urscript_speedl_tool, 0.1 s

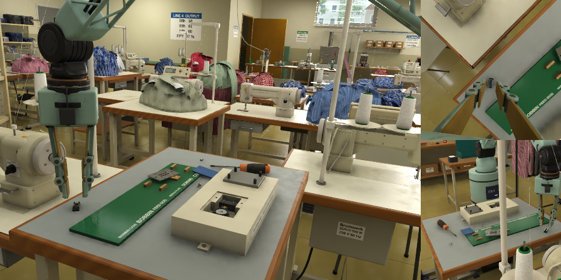R -312 358 765, 0 100 0, 96 0 27, 32. Base. Camera 417, 2 28 96, 100 -5 0

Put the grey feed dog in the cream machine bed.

speedl(in_tool([0.002, -0.003, -0.002, 0.00, 0.00, 0.00]), a=5)
rq_move(218)
set_base([0.000, 0.000, 0.00])
